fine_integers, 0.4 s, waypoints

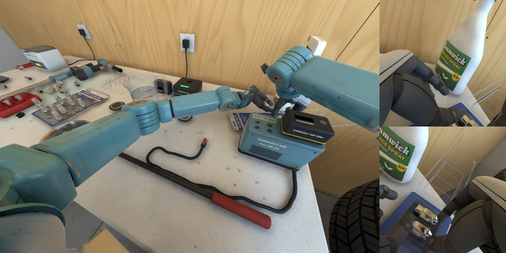R 749 -72 58, 15 9 -98, 51 -86 0, 16, tips 15 25 125, 15 68 125, 7 44 74. L 801 -33 51, 19 -89 -42, -98 -19 -5, 14, tips 16 -26 125, 16 -67 126, 6 -43 74. Base. Head 30 45. Camera 268 41 361, 61 35 -71, 50 -87 0
74913,-7167,5772,-29732,-8138,-2591,1566,1493,2521,12452,1492,6795,12534,658,4380,7394,80062,-3274,5052,16775,-14375,11207,1387,1563,-2650,12452,1586,-6730,12597,615,-4344,7437,0,0,0,5239,7870

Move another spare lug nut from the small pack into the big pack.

75008,-7121,5293,-29773,-8007,-2597,1613,1502,2502,12454,1473,6777,12532,653,4390,7416,80106,-3671,4463,16781,-14381,11186,1403,1548,-2641,12452,1577,-6712,12592,612,-4351,7455,-8,4,-2,5218,7871
